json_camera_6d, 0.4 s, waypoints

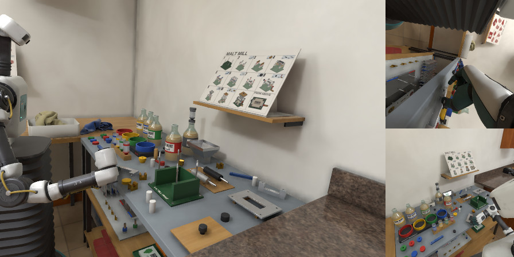R -366 182 1114, 31 37 87, -91 -16 39, 23, tips 15 21 125, 15 73 126, 6 43 74, -10 40 66, -22 39 60. Base. Camera 471, 8 -97 -22
{"arm": {"position": [-0.366, 0.182, 1.114], "rotation": [-0.285, 0.914, -0.290, -0.908, -0.160, 0.388], "gripper": 0.023, "thumb": [0.015, 0.021, 0.125], "index": [0.015, 0.073, 0.126], "middle": [0.006, 0.043, 0.074], "ring": [-0.010, 0.040, 0.066], "little": [-0.022, 0.039, 0.060]}, "base": [0.000, 0.000, 0.000]}

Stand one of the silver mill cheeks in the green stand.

{"arm": {"position": [-0.359, 0.189, 1.133], "rotation": [-0.281, 0.914, -0.292, -0.912, -0.160, 0.379], "gripper": 0.013, "thumb": [0.015, 0.028, 0.125], "index": [0.015, 0.065, 0.126], "middle": [0.006, 0.043, 0.074], "ring": [-0.010, 0.040, 0.066], "little": [-0.021, 0.040, 0.059]}, "base": [0.000, 0.000, -0.001]}
